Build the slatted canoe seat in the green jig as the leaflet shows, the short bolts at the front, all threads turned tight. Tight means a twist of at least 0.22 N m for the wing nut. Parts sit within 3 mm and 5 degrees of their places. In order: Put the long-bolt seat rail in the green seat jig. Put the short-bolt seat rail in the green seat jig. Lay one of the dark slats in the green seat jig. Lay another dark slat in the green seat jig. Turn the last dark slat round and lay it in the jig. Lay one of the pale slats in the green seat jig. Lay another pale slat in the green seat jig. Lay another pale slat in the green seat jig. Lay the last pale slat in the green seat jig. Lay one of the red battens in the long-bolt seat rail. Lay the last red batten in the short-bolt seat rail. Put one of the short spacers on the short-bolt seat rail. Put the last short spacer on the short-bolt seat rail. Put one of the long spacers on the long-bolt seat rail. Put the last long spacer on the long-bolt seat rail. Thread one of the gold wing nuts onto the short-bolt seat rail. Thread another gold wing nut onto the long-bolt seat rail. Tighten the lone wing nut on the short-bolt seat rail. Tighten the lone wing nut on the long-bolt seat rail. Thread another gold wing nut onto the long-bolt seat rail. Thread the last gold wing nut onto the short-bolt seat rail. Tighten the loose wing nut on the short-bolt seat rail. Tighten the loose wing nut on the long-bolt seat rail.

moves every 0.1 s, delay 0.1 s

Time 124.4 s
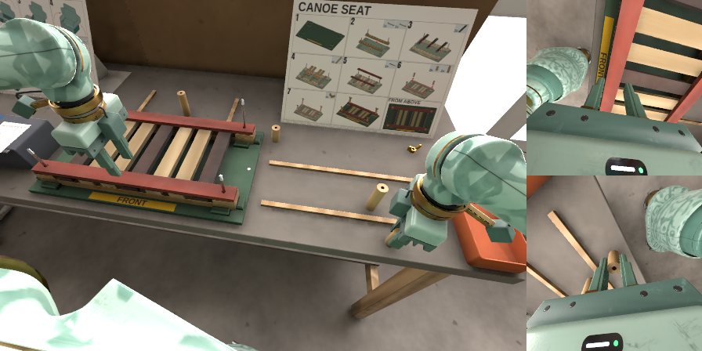C552 R565613300500600500457500410020e613567247 L430593330500600500516500599035e374530285 E525552

hold
R495486497 L512496503500503500500
R490472495 L526493506500507500500
R485469493 L543495511500508500500
R483477491500500500500 L555500514500508500500e533536550
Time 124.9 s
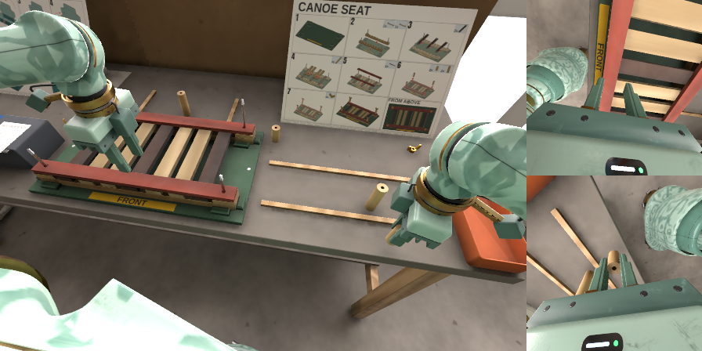C552 R563606298500600500457500410020e614563248 L437592332500600500522500598035e376534290 E525552

R489487493 L561504517500509500500e544536553
R496495497 L562504519501511500500
L561505522501511500500
L559505527501511500500
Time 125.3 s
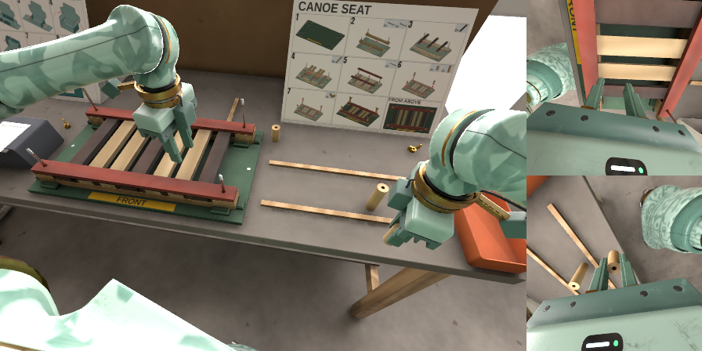C552 R559601296500600500457500410020e614558251 L462593339500600500535500594035e393548311 E525552

L556506531500511499500
L553506535500511499500
L551505538501510499500
L550505540501510499500
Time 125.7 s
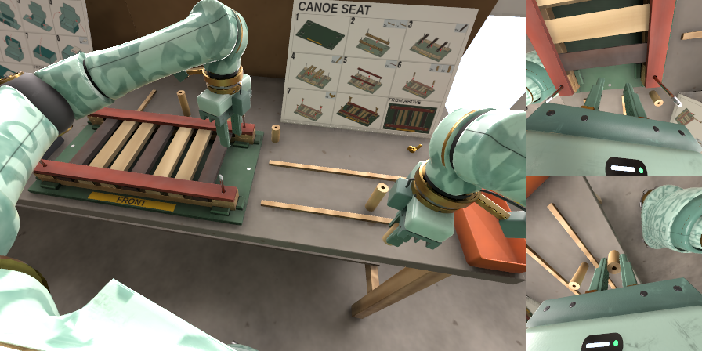C552 R559601296500600500457500410020e614558251 L485595353500600499550501587035e417555325 E525552

L547506541501509499500e563510508
L543506541501508500500
L534505533501507500500
L523503523502505499500
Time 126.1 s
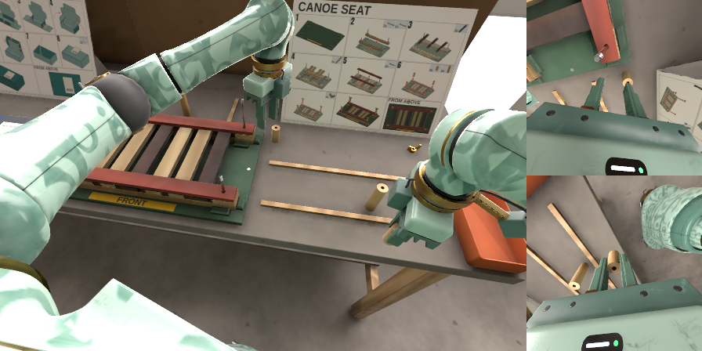C552 R559601296500600500457500410020e614558251 L504598371499600498560502580035e444558329 E525552

L510502512502503499500
L502501505
hold
hold
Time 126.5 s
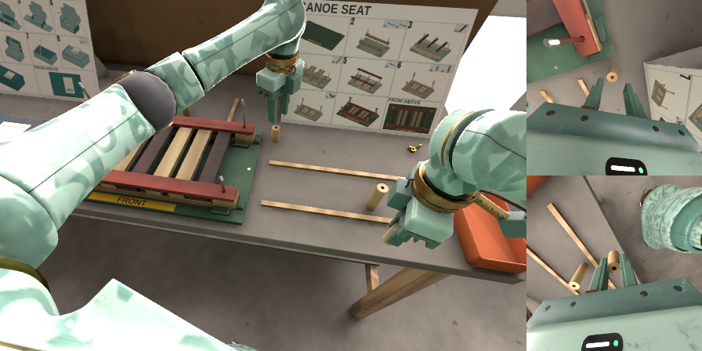C552 R559601296500600500457500410020e614558251 L509598375500600500563500577035e455556329 E525552

hold
L499500500
hold
hold
L499514498
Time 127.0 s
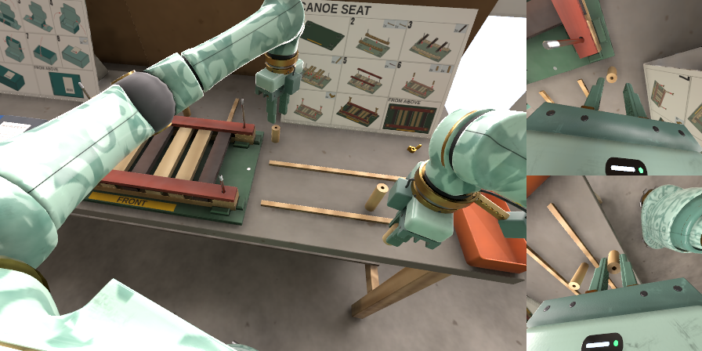C552 R559601296500600500457500410020e614558251 L509598375500600500563500577035e455557329 E525552

L498527496
L498532497
L499527498
L500516498
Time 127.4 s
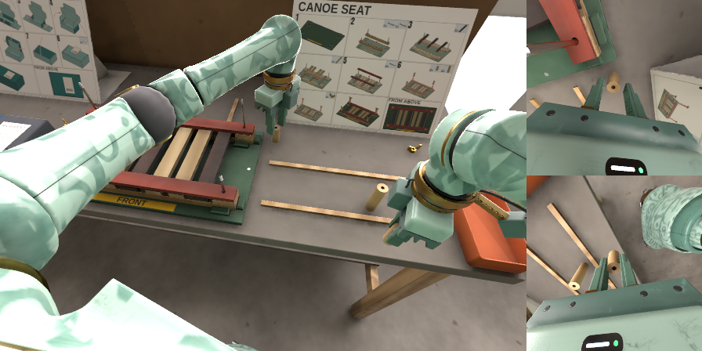C552 R559601296500600500457500410020e614558251 L508609374500600500563500577035e454562328 E525552

L500505499500500500500
hold
hold
L499499500500500500465
hold
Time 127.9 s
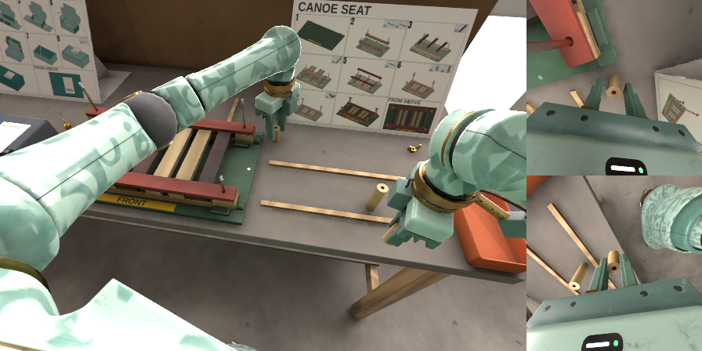C552 R559601296500600500457500410020e614558251 L508612374500600500563500577035e454564327 E525552

L500500500
hold
hold
hold
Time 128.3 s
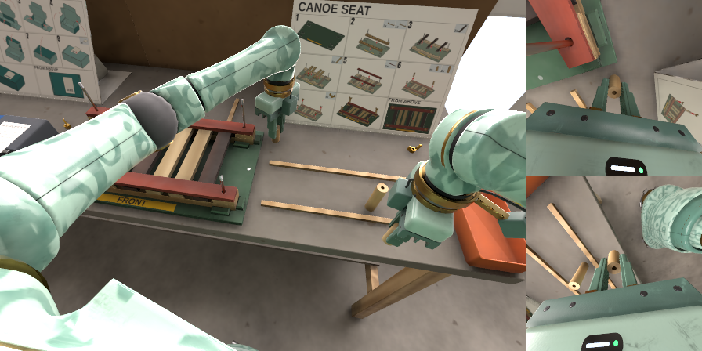C552 R559601296500600500457500410020e614558251 L508612374500600500563500577020e454564327 E525552

L498485497
L493470492
L480465477
L467471462
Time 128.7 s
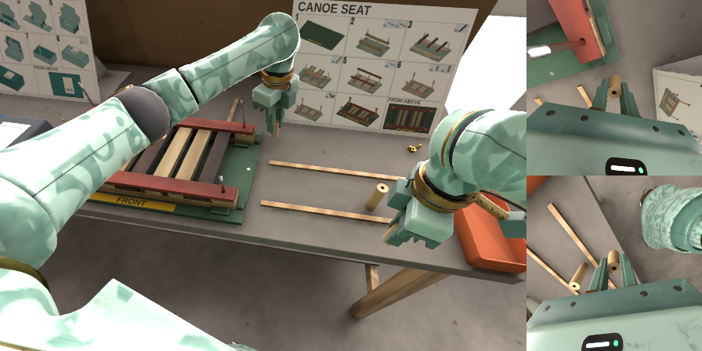C552 R559601296500600500457500410020e613558251 L506604372500600500563499577020e451562328 E525552

L455481454
L448488454
L441492461
L437493469
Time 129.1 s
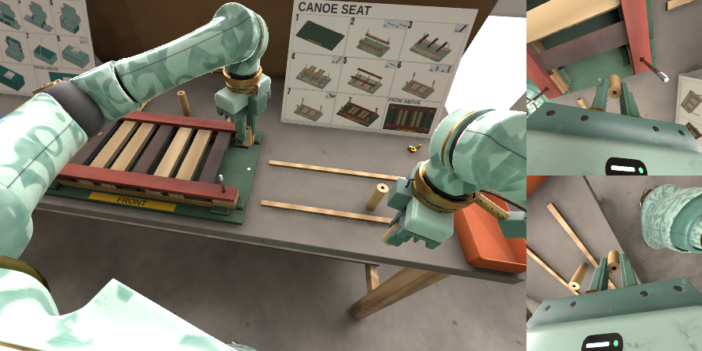C552 R559601296500600500457500410020e614558251 L488597354501600501563499577020e426559327 E525552

L434493478
L435493484
L446494490
L462496494
